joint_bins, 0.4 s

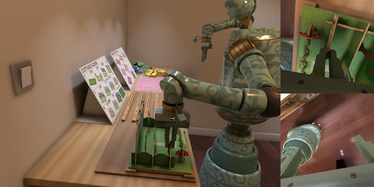R joints 30 122 -19 138 -91 88 -173, 283 -384 231, -1 0 -100, 0 -100 0, 110. L joints 146 118 -129 101 114 -124 -41, 270 607 77, -2 0 -100, 96 29 -2, 9. Torso joints 318. Base. Camera 143 1210 461, 35 -88 -32, -92 -39 3

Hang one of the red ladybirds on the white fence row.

128 128 128 128 128 128 128 255 127 127 128 127 130 128 128 54 128 128 128 128
